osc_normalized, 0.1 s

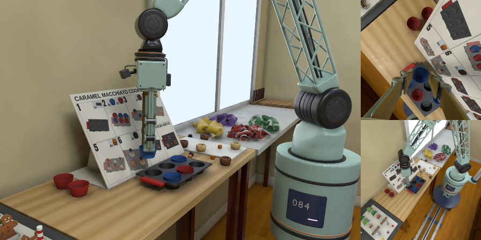R 489 -418 130, 3 -1 -100, -73 -69 -2, 53. Base. Camera 1216 133 397, -84 -50 -21, -52 85 2

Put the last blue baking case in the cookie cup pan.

[-0.116, 0.019, -0.013, 0.000, 0.000, 0.000, 0.44, 0.000, 0.000, 0.000]
